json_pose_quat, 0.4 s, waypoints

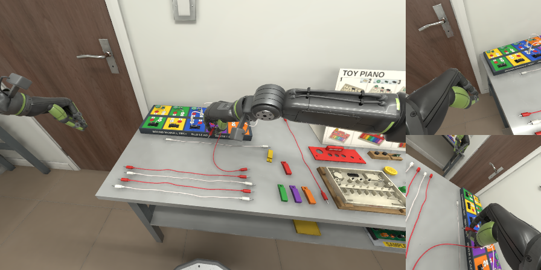R 508 18 126, 28 13 -95, 43 87 24, 0, tips 16 37 124, 16 57 124, 7 45 63, -10 43 56, -22 42 51. L 466 453 146, 6 -38 -92, -99 -13 -1, 0, tips 12 -39 125, 17 -49 125, 6 -44 74, -10 -41 66, -22 -39 59. Base. Head 6 42. Camera 104 11 467, 74 7 -67, 10 -100 0
{"right": {"position": [0.508, 0.018, 0.126], "rotation": [0.119, 0.238, 0.959, 0.097], "gripper": 0.000, "thumb": [0.016, 0.037, 0.124], "index": [0.016, 0.057, 0.124], "middle": [0.007, 0.045, 0.063], "ring": [-0.010, 0.043, 0.056], "little": [-0.022, 0.042, 0.051]}, "left": {"position": [0.466, 0.453, 0.146], "rotation": [0.128, 0.736, -0.647, 0.151], "gripper": 0.000, "thumb": [0.012, -0.039, 0.125], "index": [0.017, -0.049, 0.125], "middle": [0.006, -0.044, 0.074], "ring": [-0.010, -0.041, 0.066], "little": [-0.022, -0.039, 0.059]}, "base": [0.000, 0.000, 0.000], "head": [0.100, 0.733]}

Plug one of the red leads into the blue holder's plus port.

{"right": {"position": [0.534, -0.090, 0.141], "rotation": [0.254, 0.024, 0.966, 0.029], "thumb": [0.017, 0.049, 0.119], "index": [0.018, 0.045, 0.120], "ring": [-0.010, 0.042, 0.057], "little": [-0.022, 0.042, 0.050]}, "left": {"rotation": [0.127, 0.736, -0.647, 0.151], "gripper": 0.001, "thumb": [0.014, -0.042, 0.124], "index": [0.017, -0.052, 0.125], "ring": [-0.010, -0.041, 0.065], "little": [-0.021, -0.039, 0.058]}}
